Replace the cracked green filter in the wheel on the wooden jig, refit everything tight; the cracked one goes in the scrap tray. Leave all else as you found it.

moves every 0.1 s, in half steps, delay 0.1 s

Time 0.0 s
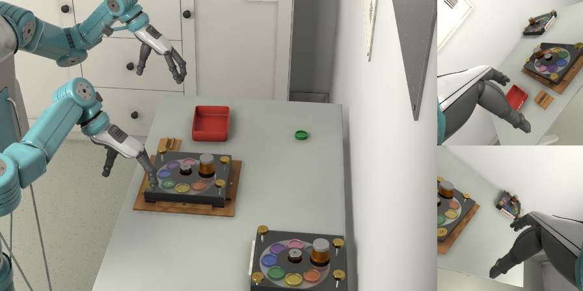C534 R448740573500600500593500464096t515488623i521606624m504606625e395700515 L458734679500600500407500536096t515512623i521394624m504394625e391733718

hold
B503503504
B510512513
B519524524
B527534534
B533541542
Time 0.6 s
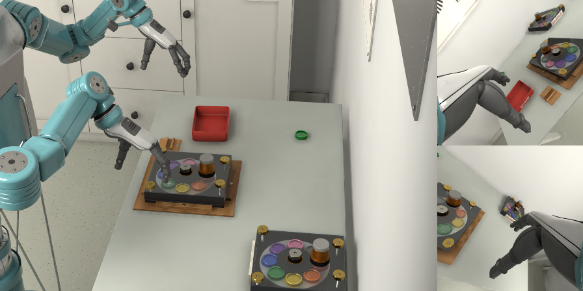C534 R457740583500600500595500469096t515488623i521606624m504606625e404700521 L462734689500600500405500532096t515512623i521394624m504394625e392733723

B536545546
B536545546
B532541542
B526533535
B519523525
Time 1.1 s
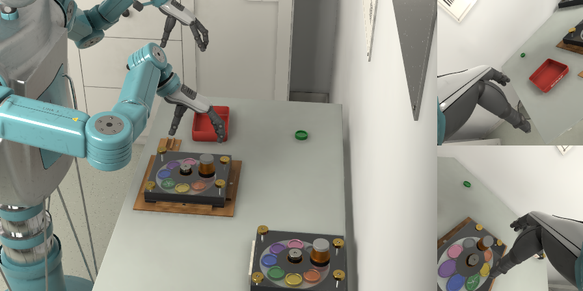C534 R486740620500600500599500485096t515488623i521606624m504606625e443700550 L473735726500600500401500515096t515512623i521394624m504394625e398733747

B510512513
hold
hold
hold
hold
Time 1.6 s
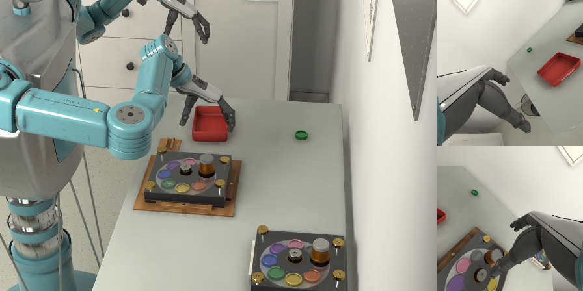C534 R490740628500600500599500488096t515488623i521606624m504606625e453700559 L473734733500600500401500512096t515512623i521394624m504394625e398733754

hold
hold
hold
R500508500e504490499 L500506500
R502522500e509480496 L502522500e497516504
R502538500e515484495 L502538500e497530504
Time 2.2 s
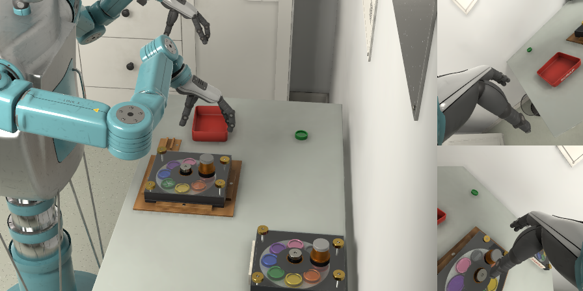C534 R490741628500600500599500488096t515488623i521606624m504606625e453699559 L473735733500600500401500512096t515512623i521394624m504394625e398734754

R502544500e517496497 L502544500e499538504
R500538500e514500499 L500538500e502538502
R498522500e508490499 L498522500e500524502
Re502482498
R498498500
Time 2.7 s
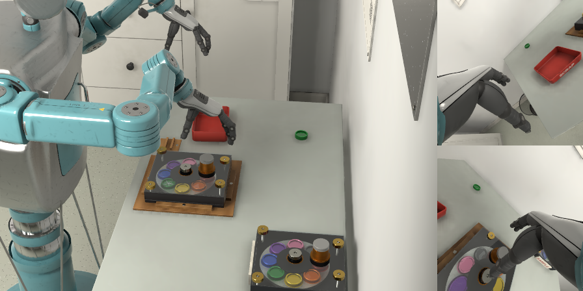C534 R490750628500600500599500488096t515488623i521606624m504606625e457697558 L474744733500600500401500512096t515512623i521394624m504394625e398742755

hold
hold
hold
hold
hold
Li501500500m501500500
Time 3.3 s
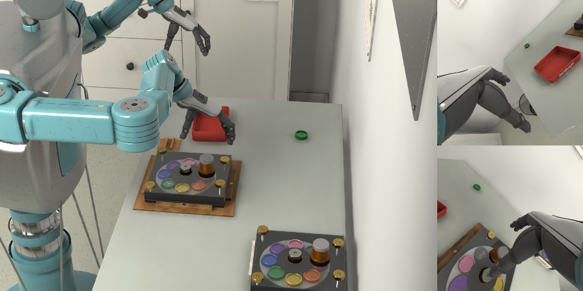C534 R490750628500600500599500488096t515488623i521606624m504606625e456695558 L473744733500600500401500512096t515512623i522395624m505394625e397742755

Li502500500
Li502500500m502500500
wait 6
Ri501500500m501500500
Ri502500500
Ri502500500m502500500
hold
hold
hold
hold
E499500
E485496
E460489
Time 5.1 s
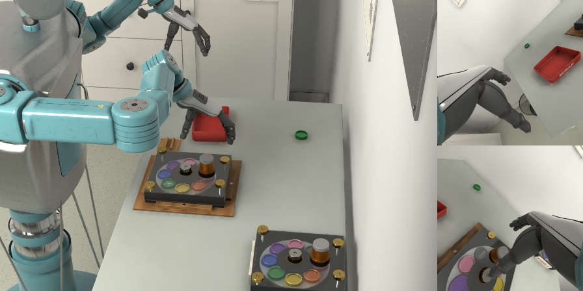C534 R490750628500600500599500488096t515488623i523606624m506606625e456695558 L473744733500600500401500512096t515512623i523394624m506394625e398742755

E438482
E432481
E449486
hold
hold
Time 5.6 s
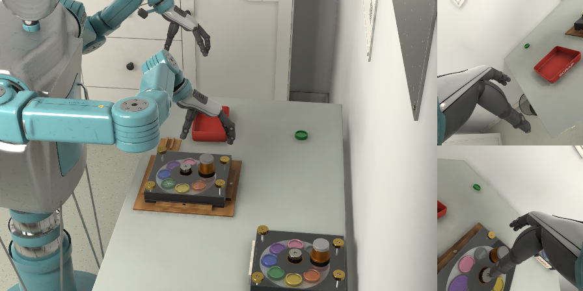C534 R490750628500600500599500488096t515488623i523606624m506606625e456695558 L473744733500600500401500512096t515512623i523394624m506394625e398742755

hold
hold
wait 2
R500494500500516500500t500501500i500495501m500498500 L514494486500506500500t500499500i500505501m500502500
R502488498500534500500t500507501i500490501m500493500 L528488466500512500500t500493501i500510501m500507500
R503482494500556500500t500512501i501486501m500488500 L534484437500520500500t500488501i501514501m500512500
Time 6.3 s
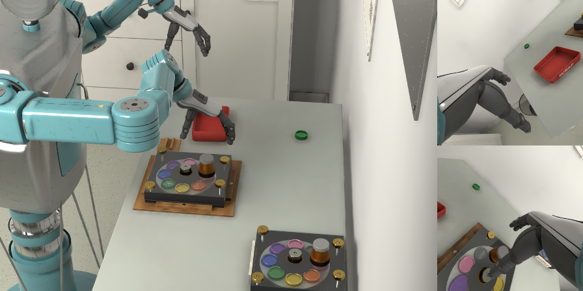C534 R490749628500600500599500484096t515488623i523604625m506606625e457695559 L474744732500600500401500513096t515512623i523396625m506394625e399741756

R505482489500570500500t500515501i501488500m500488500e505468556 L531486413500524500500t500485501i501512500m500512500
R506480485500578500500t500513500i500489500m500488500e502444560 L521492399500526500500t500487500i500511500m500512500
R509480479498580500500t500512500i500489500m500488500e495436557 L511498392498528498500t500488500i500511500m500512500
R512486470498580500500t500513500i500489500m500488500e496464547 L502504389498528498500t500487500i500511500m500512500
R514492464500578500500t500512500i500489500m500488500e498492533 L494506388498528500500t500488500i500511500m500512500e563480490
